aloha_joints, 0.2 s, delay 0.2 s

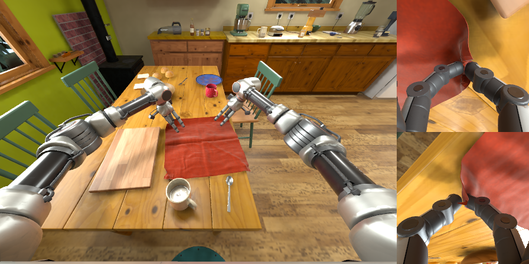R joints 71 18 -62 55 73 -77 -111, 797 -172 800, 20 34 -92, -79 61 5, 0, tips 0 -10 145, 23 97 134, 0 4 148, -23 97 134. L joints 72 23 -71 75 71 -87 -83, 730 166 803, 12 -14 -98, 66 75 -2, 0, tips 0 11 146, 23 -88 140, 0 -6 148, -23 -86 141. Torso joints 582. Base. Head 0 45. Camera 132 0 1315, 71 0 -71, 0 -100 0
[1.264, 0.401, -1.237, 1.308, 1.244, -1.511, -1.455, 0.00, 0.000, 0.011, 0.146, 0.023, -0.088, 0.140, 0.000, -0.006, 0.148, -0.023, -0.086, 0.141, 1.246, 0.308, -1.074, 0.969, 1.280, -1.338, -1.936, 0.00, 0.000, -0.010, 0.145, 0.023, 0.097, 0.134, 0.000, 0.004, 0.148, -0.023, 0.097, 0.134, 0.582, 0.000, 0.000, 0.000, 0.001, 0.784]

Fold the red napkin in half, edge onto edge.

[1.298, 0.479, -1.209, 1.540, 1.316, -1.636, -1.486, 0.00, 0.000, -0.018, 0.129, 0.023, -0.083, 0.143, 0.000, 0.035, 0.118, -0.023, -0.078, 0.145, 1.250, 0.442, -1.053, 1.287, 1.308, -1.498, -1.865, 0.00, 0.000, 0.018, 0.128, 0.023, 0.089, 0.140, 0.000, -0.038, 0.116, -0.023, 0.089, 0.140, 0.583, 0.000, 0.000, 0.000, 0.000, 0.784]
